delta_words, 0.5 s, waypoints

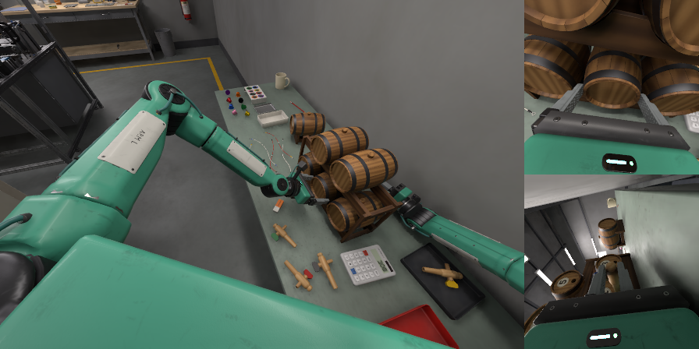R 468 615 482, -53 -3 85, -1 100 3, 22. L 211 585 418, 83 48 29, 32 1 -95, 104. Base. Camera 680, 0 77 64, 100 0 0

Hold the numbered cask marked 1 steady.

R left 10 up 1 away 2 ccw 3 close 22 L left 1 tipaway 0 close 11 B500500500
